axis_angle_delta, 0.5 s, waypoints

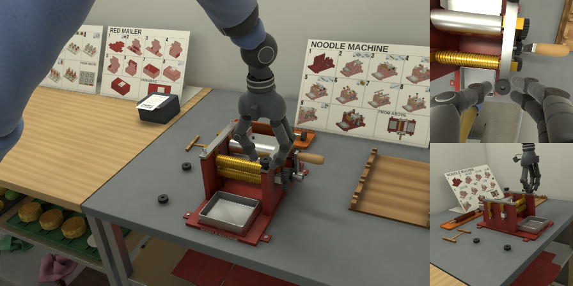R 342 -788 187, 0 0 -100, -50 -86 0, 33, tips 0 -28 176, 15 27 178, -15 27 178. Base. Camera -506 -666 760, 85 -1 -52, -7 -99 -11

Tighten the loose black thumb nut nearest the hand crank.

position: -0.1 0.1 -0.2; rotation: -0.01 -0.01 1.00 27.5; gripper: 1.8; thumb: 0.0 0.9 -0.1; index: 0.0 -0.7 0.0; middle: 0.0 -0.8 -0.1
